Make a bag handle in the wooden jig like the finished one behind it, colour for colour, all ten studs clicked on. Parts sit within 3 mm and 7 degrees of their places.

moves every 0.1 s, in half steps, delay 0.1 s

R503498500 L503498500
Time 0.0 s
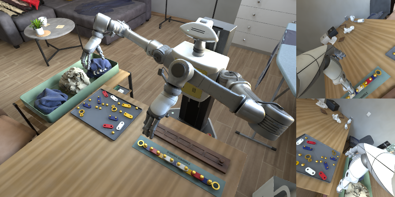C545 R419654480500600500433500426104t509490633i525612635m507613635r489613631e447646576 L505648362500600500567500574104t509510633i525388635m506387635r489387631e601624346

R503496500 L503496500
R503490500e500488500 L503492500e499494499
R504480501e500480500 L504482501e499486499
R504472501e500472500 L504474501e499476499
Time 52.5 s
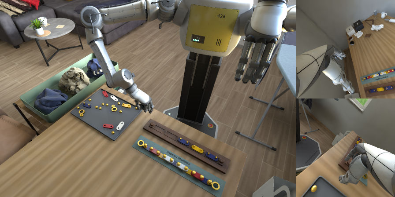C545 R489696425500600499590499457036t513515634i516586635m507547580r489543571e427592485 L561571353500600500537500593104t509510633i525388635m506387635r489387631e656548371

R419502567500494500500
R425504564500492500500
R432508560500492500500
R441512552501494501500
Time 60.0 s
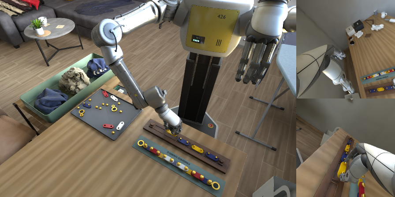C545 R528699390500600500581500441027t513519634i517577635m507548572r489545564e455586431 L561571353500600500537500593104t509510633i525388635m506387635r489387631e656548371

hold
R499498504
hold
hold
hold
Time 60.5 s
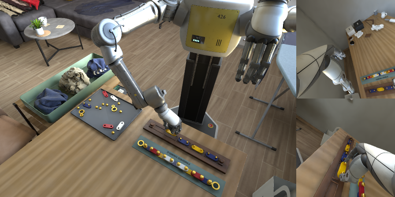C545 R528699390500600500581500441027t513519634i517577635m507548572r489545564e454586432 L561571353500600500537500593104t509510633i525388635m506387635r489387631e656548371

R504510501499502501500
R504520501
R504524501500502500500
R501524501
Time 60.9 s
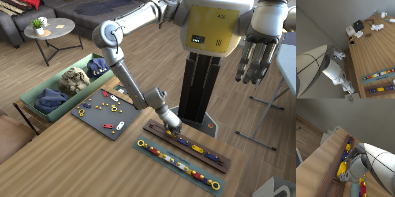C545 R528702390500600500580500440027t513519634i517577635m507548572r489545564e455588431 L561571353500600500537500593104t509510633i525388635m506387635r489387631e656548371

R501518501
R500510503
R500504503
R500504503
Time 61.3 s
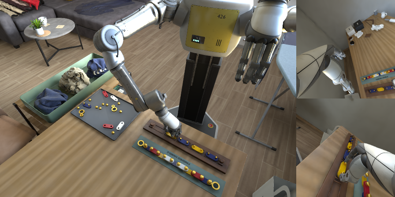C545 R528706390500600500580500440027t513519634i517577635m507548572r489545564e455592431 L561571353500600500537500593104t509510633i525388635m506387635r489387631e656548371

R501502501
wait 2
Rt500505500i500496500
Rt500502500i500499500
Rt500499500i500501500
hold
Rt500499500i500501500
Rt500499500i500501500
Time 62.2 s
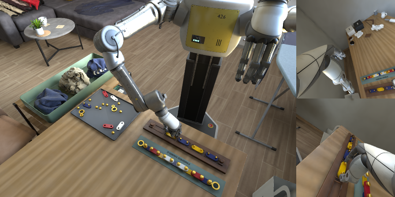C545 R528706390500600500580500440030t513518634i516579636m507548572r489545564e456593431 L561571353500600500537500593104t509510633i525388635m506387635r489387631e656548371

Rt499497500i500503500
Rt499495500i500507500m500499502r500499502
Rt499496500m500499505r500499505
Rt500499500m500500506r500499506
Rt500501500i500502500m500500505r500500505
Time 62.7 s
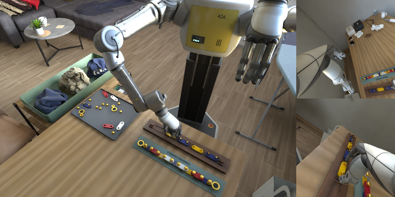C545 R528706390500600500580500440037t512513634i516585636m507547575r489543567e456593431 L561571353500600500537500593104t509510633i525388635m506387635r489387631e656548371

Rm500500503
hold
R501496501m500500501r500500501
R501494501
R500486503
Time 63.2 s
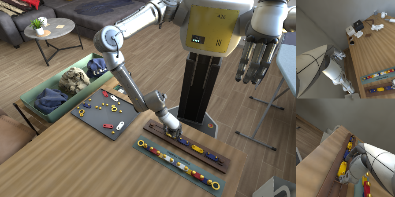C545 R528706390500600500580500440036t513515634i516586636m507547580r489544571e456592431 L561571353500600500537500593104t509510633i525388635m506387635r489387631e656548371

R497476503
R488466508500498500500
R472460515500496500500
R449466526500496500500
